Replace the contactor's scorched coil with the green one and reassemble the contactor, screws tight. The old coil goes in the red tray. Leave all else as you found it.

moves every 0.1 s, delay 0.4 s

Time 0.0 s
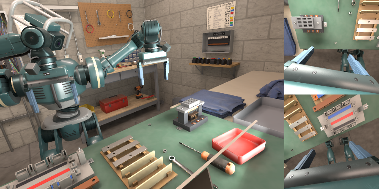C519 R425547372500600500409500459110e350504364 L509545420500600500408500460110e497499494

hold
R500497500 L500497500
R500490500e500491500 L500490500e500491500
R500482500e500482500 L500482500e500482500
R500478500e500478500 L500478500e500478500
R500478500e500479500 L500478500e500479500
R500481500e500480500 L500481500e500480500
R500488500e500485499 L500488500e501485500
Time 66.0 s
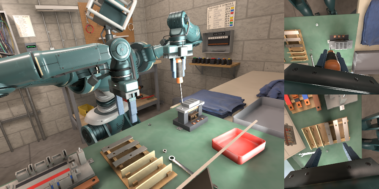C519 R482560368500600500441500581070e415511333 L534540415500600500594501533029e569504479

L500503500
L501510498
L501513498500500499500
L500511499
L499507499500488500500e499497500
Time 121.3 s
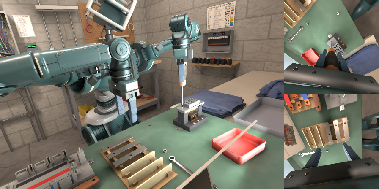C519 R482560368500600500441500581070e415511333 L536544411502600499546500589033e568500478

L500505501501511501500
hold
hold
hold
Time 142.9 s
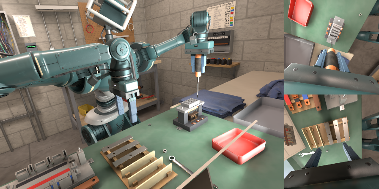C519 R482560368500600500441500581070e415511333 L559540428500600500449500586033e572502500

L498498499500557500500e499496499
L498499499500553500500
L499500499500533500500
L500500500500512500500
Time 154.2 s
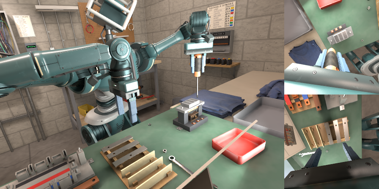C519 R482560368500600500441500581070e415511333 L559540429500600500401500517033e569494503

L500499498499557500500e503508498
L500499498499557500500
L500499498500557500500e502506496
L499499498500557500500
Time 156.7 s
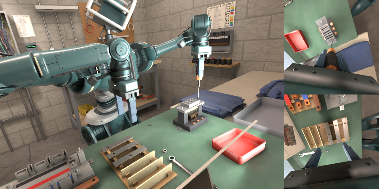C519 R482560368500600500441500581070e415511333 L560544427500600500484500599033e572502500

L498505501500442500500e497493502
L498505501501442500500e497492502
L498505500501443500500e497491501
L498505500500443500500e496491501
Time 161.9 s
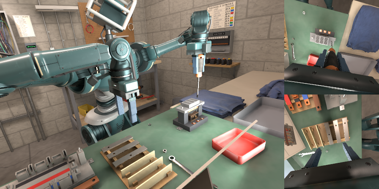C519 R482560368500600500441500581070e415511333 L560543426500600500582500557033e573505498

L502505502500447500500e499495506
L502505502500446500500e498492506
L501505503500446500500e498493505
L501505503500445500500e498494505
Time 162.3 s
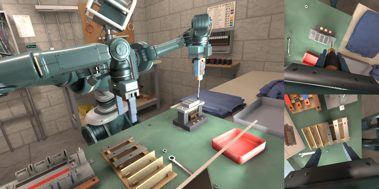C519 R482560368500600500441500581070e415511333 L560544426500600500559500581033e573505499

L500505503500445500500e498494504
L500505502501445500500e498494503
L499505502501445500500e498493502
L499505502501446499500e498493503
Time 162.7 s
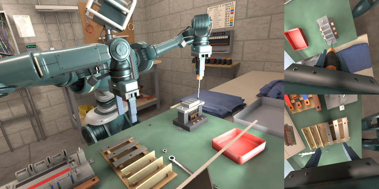C519 R482560368500600500441500581070e415511333 L560544427500600499480501598033e572501501

L498505502500446499500e497493502
L498504501501445500500e497492502
L498504500501445500500e496490500
L498504500501445500500e496491500
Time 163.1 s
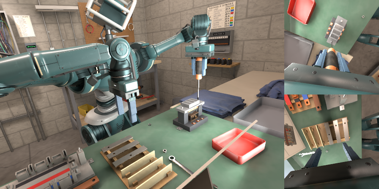C519 R482560368500600500441500581070e415510333 L560544428500600500415500552033e571498502

L498504500500446500500e496492500
L498504499500446500500e496491499
L498504498501446500500e496490498
L499504498501445500500e495490498
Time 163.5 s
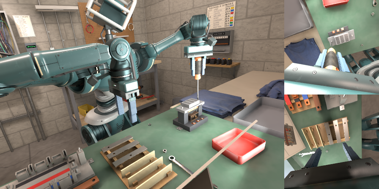C519 R482560368500600500441500581070e415511333 L558544428500600500404500472033e569494503

L499504498500445501500e495490498
L500504498500446501500e494490498
L500504497500445500500e494489497
L500504497500449500500e494490497
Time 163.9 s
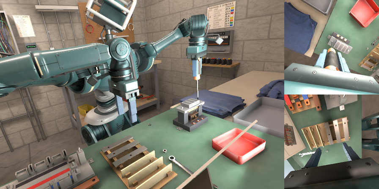C519 R482560368500600500441500581070e415511333 L557544427501600500455501411033e567489502

L501504498500469500500
L501504500500488501500
hold
L500504500
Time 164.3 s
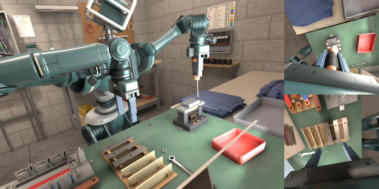C519 R482560368500600500441500581070e415511333 L557544426500600500524500403033e565485501

L500503500500500500500
L500500500
L500497500
L500493500
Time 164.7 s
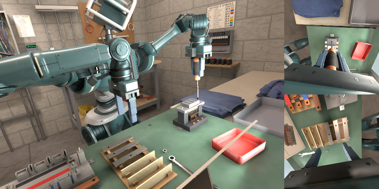C519 R482560368500600500441500581070e415511333 L558544426500600500542500409033e564483501

L500489500
L500483500500499500500
R501500501500500500503 L503479503500497500500
R507501506 L513483516500496500500
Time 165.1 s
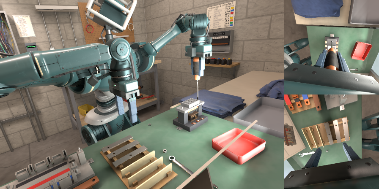C519 R482560368500600500441500581070e415511333 L558543426500600500542500409033e563483501

R516501512 L525491530500495500500
R528501520 L531498538500494500500e501508536
R536502526 L532501540500494500500e500509536
R541503530 L532501540501494500500e500512535
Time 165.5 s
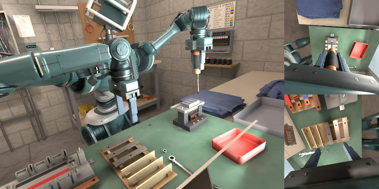C519 R482560368500600500441500581073e415510333 L559536427500600500545500411033e562481502

R544503532 L532501539501495500500e499514532
R545503534500500500500 L532501539500495500500e498515530
R545502534 L532501539500494500500e497515528
R545502533 L531501538500494499500e497514524
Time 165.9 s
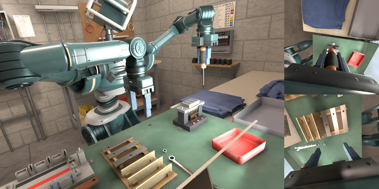C519 R498561380500600500441500581073e438504334 L574535446500600500553500415033e563486521

R545503533500501499500 L529501536501495499500e497513520
R546503533 L524501529501496500500e497510514
R545503532 L517501521500497500500e498506509
R542502530 L509500511
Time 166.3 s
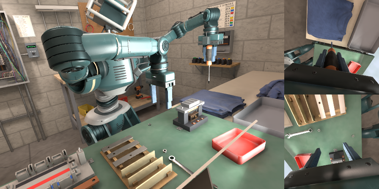C519 R517562396499600500441500581073e465500342 L588535464500600500560500420033e561493533

R538502527
R529502521
R521501514
R511500506
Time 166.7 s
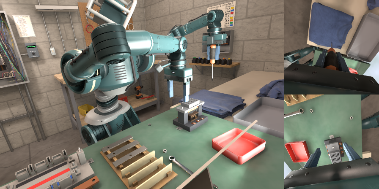C519 R537563411500600500442500581073e484501357 L595535474500600500564500423033e560496538

hold
hold
hold
hold
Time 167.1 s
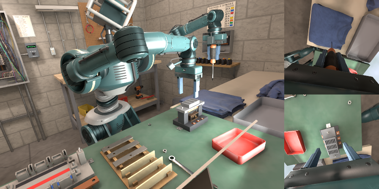C519 R546564418500600499442500581073e492502366 L595535474500600500564500423033e560496538

R500509499
R500518498501499501500
R500523498
R500524498500499500500
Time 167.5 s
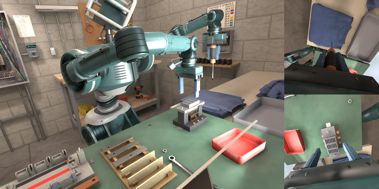C519 R546564418500600500442500581073e492502366 L595535474500600500564500423033e560496538

R499523499
R500519500
R500511500
hold
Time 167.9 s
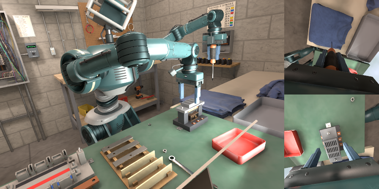C519 R546572417499600500441499581073e493506365 L595535474500600500564500423033e560496538

R500500500
R500500500500500500460
R500500500500500500460
R500500500500500500460
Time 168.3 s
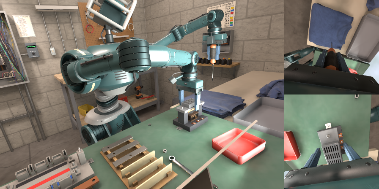C519 R546579417500600500440500580073e493510365 L595535474500600500564500423033e560496538

R500500500500500500460
R500500500500500500460
R500500500500500500490
R500500500500500500490
R500500500500500500490
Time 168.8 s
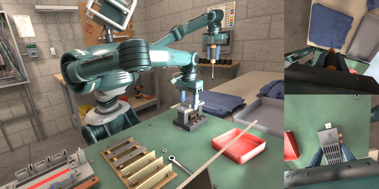C519 R546579417500600500440500580052e493510365 L595535474500600500564500423033e560496538

hold
hold
R500495500
R500491500
R500493500
R500497500
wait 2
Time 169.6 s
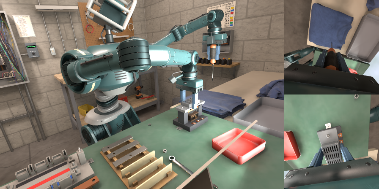C519 R546577417499600500440500580051e493509365 L595535474500600500564500423033e560496538

hold
R499489501
R497481504
R487487516e498487503
R476498529
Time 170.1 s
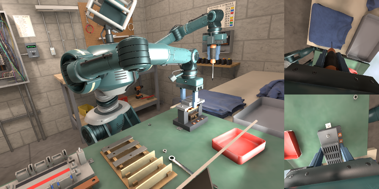C519 R546576417499600500440500580051e493509365 L595535474500600500564500423033e560496538

R470507537
R468513539
R473522533
R480530524
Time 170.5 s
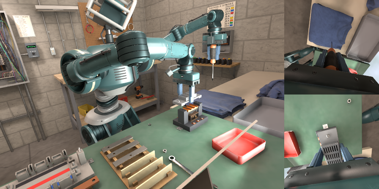C519 R542571422500600500440500580051e493505365 L595535474500600500564500423033e560496538

R489536513
R496539505
R499534501
R500526500
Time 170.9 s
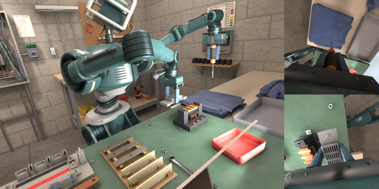C519 R529579437500600500440500580051e496505371 L595535474500600500564500423033e560496538

R501519500
R500514500
R500507499
hold
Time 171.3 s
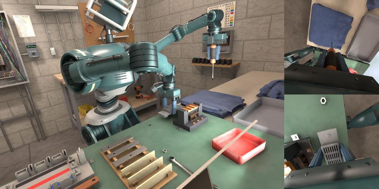C519 R527596440499600500440499580051e500515374 L595535474500600500564500423033e560496538

hold
R500502500500501500517 L500500500
hold
hold
hold
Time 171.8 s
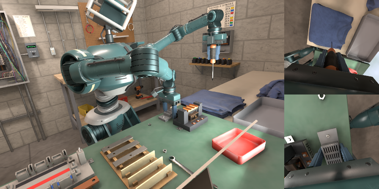C519 R527599440499600500440499580051e500517374 L595535474500600500564500423033e560496538

hold
hold
R500494500
R500484500
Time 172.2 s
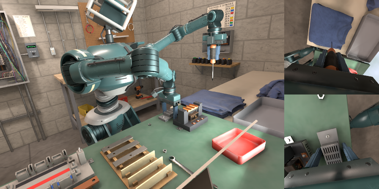C519 R527600440499600500441499581068e500517374 L595535474500600500564500423033e560497538

R500473500
R500465500
R501461498500499500497
R505461495
R513466487500500500500
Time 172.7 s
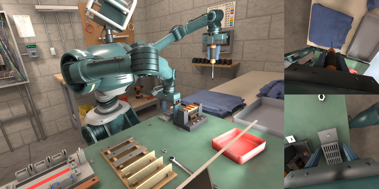C519 R527597440499600500441499581068e500515374 L595535474500600500564500423033e560496538

R525475475
R532483468
R535490465
R530495470
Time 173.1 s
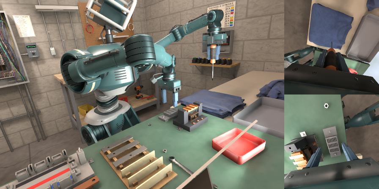C519 R529578438500600500440500580065e496505371 L595535474500600500564500423033e560496538

R523497477
R515498485
hold
hold
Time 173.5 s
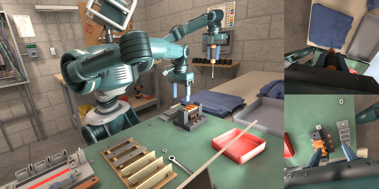C519 R543571424499600500441499580065e494506367 L595535474500600500564500423033e560496538

hold
hold
hold
R500508500e501501501
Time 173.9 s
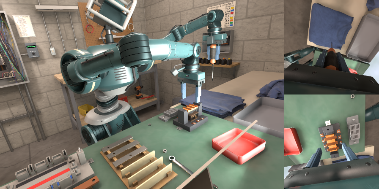C519 R548571419499600500441499580065e494507367 L595535474500600500564500423033e560496538

R500516500e501504500
R500521501500499500500
R500522501
R500521500
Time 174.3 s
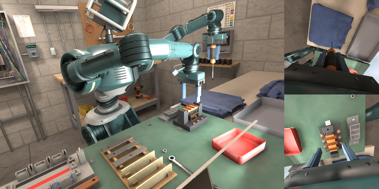C519 R549572419500600500441500580065e494507367 L595535474500600500564500423033e560497538

R500517500
R500511500
hold
hold
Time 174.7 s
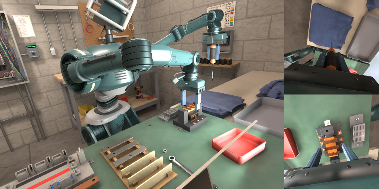C519 R549581419500600500440500580065e495511367 L595535474500600500564500423033e560496538

R500499500500500499460
R500499500500500500460
R500500500500500500460
R500500500500500500460
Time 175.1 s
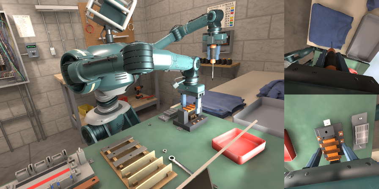C519 R549584419500600500440500580065e496513367 L595535474500600500564500423033e560496538

R500500500500500500460
R500500500500500500490
R500500500500500500490
R500500500500500500490
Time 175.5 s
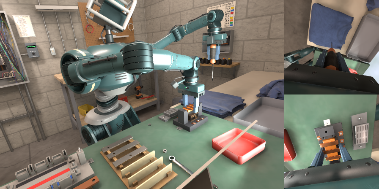C519 R549584419500600500440500580046e496512367 L595535474500600500564500423033e560496538

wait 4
R499490500
R499479499
R499470494
R498468487
R496481470
R494498455
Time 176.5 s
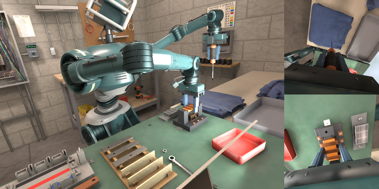C519 R548583419500600500440500580046e495512367 L595535474500600500564500423033e560496538

R493506447
R492509448
R493518455
R496528466
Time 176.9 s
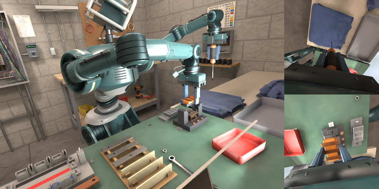C519 R547572409500600500440500580046e488507359 L595535474500600500564500423033e560496538

R498535480
R499538492e501517498
R500534499e504515501
R500526501e503513501
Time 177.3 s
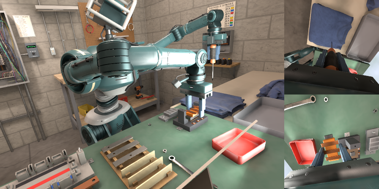C519 R545577390500600500440500580046e481510351 L595535474500600500564500423033e560496538

R500519500e502508501
R500514500
R500507500
hold
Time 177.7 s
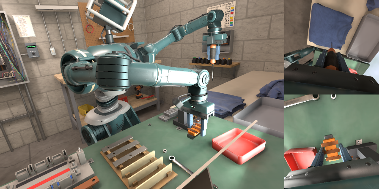C519 R545594385500600500440500580046e481519349 L595535474500600500564500423033e560496538

hold
hold
R500501500501500500517
hold
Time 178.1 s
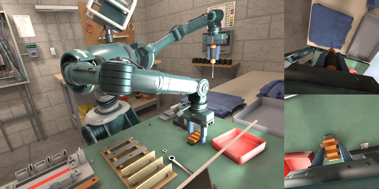C519 R545599385500600500440500580046e482521350 L595535474500600500564500423033e560496538

hold
hold
hold
hold
R500494500
